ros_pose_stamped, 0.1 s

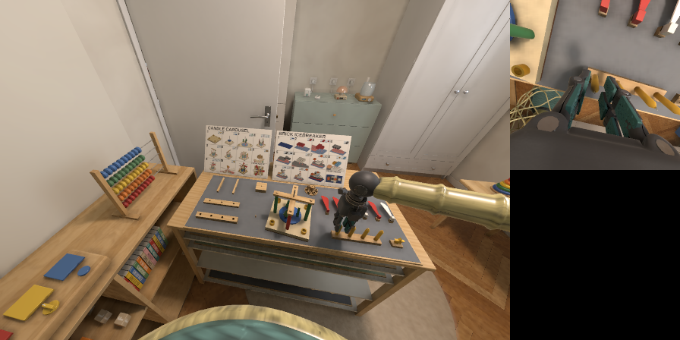R 632 -201 93, 1 0 -100, 11 -99 0, 26. Base. Camera 133 24 700, 76 22 -61, 28 -96 0
pose: {position: {x: 0.6318, y: -0.2013, z: 0.0927}, orientation: {x: -0.998, y: -0.057, z: -0.003, w: 0.002}}
gripper: {position: 0.0264}
base: {forward: 0.0000, left: 0.0000, turn_left: 0.000}

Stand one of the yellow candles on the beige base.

pose: {position: {x: 0.6320, y: -0.2007, z: 0.0809}, orientation: {x: -0.998, y: -0.057, z: -0.005, w: 0.002}}
